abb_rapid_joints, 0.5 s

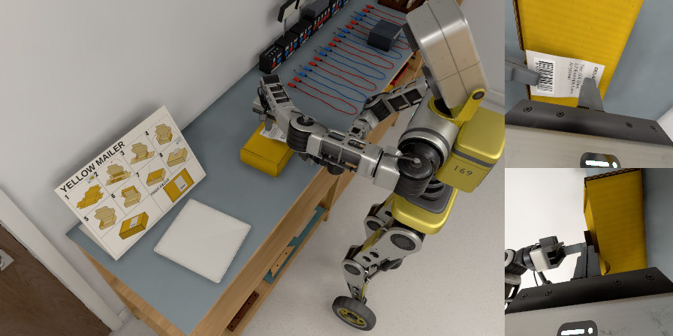R joints 41 -1 -90 85 -41 -101 3, 469 39 85, 96 -24 -13, -14 0 -99, 0. L joints 87 5 -104 51 97 -78 -43, 559 42 82, 0 0 -100, 100 4 0, 0. Torso joints 475. Base. Camera 70 925 1184, 32 -50 -80, -85 -53 0
T_ROB_R: MoveAbsJ [40.8,-0.9,-90.2,85.2,-40.7,-100.8,2.7], vmax, fine, tool0;
T_ROB_R: g_MoveTo 0.2;
T_ROB_L: MoveAbsJ [87.3,4.8,-103.8,50.5,96.9,-77.5,-42.6], vmax, fine, tool0;
T_ROB_L: g_MoveTo 0.0;
Set_torso [475.3];
Set_base [0.0,0.0,0.0];

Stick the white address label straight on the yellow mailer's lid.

T_ROB_R: MoveAbsJ [41.1,-0.8,-89.9,86.4,-40.6,-101.5,1.7], vmax, fine, tool0;
T_ROB_R: g_MoveTo 13.7;
T_ROB_L: MoveAbsJ [86.8,4.6,-104.0,50.0,96.6,-77.1,-43.3], vmax, fine, tool0;
T_ROB_L: g_MoveTo 1.4;
Set_torso [474.5];
Set_base [0.1,0.0,0.0];
